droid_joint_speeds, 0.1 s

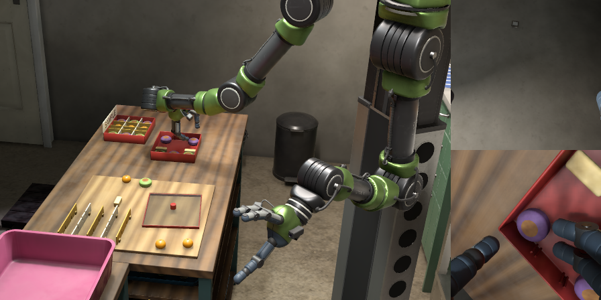R joints 52 27 53 -64 -105 -73, 256 -695 66, -45 -15 -88, 84 27 -47, 48, tips 0 -33 145, 12 32 147, -12 32 147. L joints 20 -15 135 0 -69 0, 531 382 334, 94 34 0, 1 0 -100, 126, tips 0 75 145, 12 -74 147, -12 -74 147. Torso joints 679. Base. Camera 946 1251 1023, -35 -82 -45, -92 38 3

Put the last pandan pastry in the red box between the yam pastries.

[-0.40, -0.32, 0.67, 0.17, -0.09, -0.24, 0.62, 0.000, 0.000, 0.000, 0.000, 0.000, 0.000, 0.000, 0.000, 0.000, -0.01, 0.00, 0.00, -0.01, 0.00, 0.01, 0.00, 0.000, 0.000, 0.000, 0.000, 0.000, 0.000, 0.000, 0.000, 0.000, 0.000, 0.000, 0.000, 0.00]
